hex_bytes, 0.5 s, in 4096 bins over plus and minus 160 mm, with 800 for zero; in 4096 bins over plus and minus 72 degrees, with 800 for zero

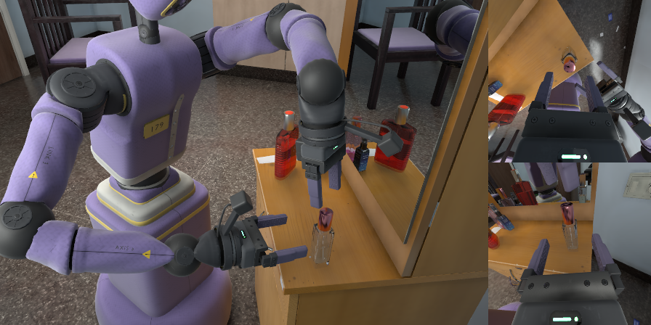R 72 440 442, 94 9 32, 32 0 -95, 68. L 129 367 467, 13 98 -11, -63 0 -77, 50. Camera 1134, 0 56 83, 100 1 0

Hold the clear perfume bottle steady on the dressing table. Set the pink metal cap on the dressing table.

7747FE8BE8008008000007F87FB85480080080043C
